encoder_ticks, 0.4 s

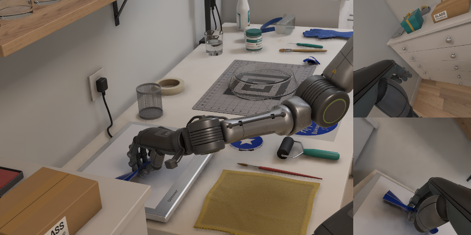R joints 33 9 64 -49 -70 73, 789 -438 47, 23 -38 -90, 46 -77 44, 0, tips 19 53 144, 25 69 148, 5 71 147, -15 70 145, -33 72 130. L joints 39 16 101 13 -102 13, 729 266 236, 0 0 -100, -100 0 0, 114, tips 18 13 147, 25 -124 148, 5 -124 149, -15 -125 145, -33 -123 122. Torso joints 772. Camera 1075 657 751, -30 -84 -45, -93 37 -7
2427,2147,2773,1492,1246,2880,0,19,53,144,25,69,148,5,71,147,-15,70,145,-33,72,130,2493,2235,3203,2197,889,2199,114,18,13,147,25,-124,148,5,-124,149,-15,-125,145,-33,-123,122,772

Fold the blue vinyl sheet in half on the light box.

2473,2210,2770,1770,1145,2775,21,18,37,148,25,74,149,5,74,149,-15,75,145,-32,77,130,2493,2234,3203,2197,889,2199,114,18,13,147,25,-124,148,5,-124,149,-15,-125,145,-33,-123,122,772
